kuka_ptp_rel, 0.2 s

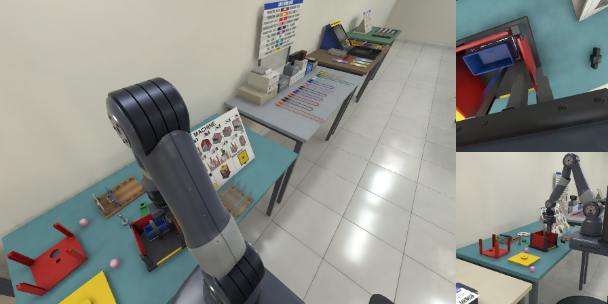R joints 3 35 115 0 30 9, 384 -19 872, 0 0 -100, -22 -98 0, 15. Torso joints 531. Base. Camera -4 92 1560, 47 -54 -70, -75 -66 0

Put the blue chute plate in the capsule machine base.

PTP_REL {A1 -0.65, A2 -3.63, A3 -2.04, A4 -0.04, A5 4.99, A6 0.17}
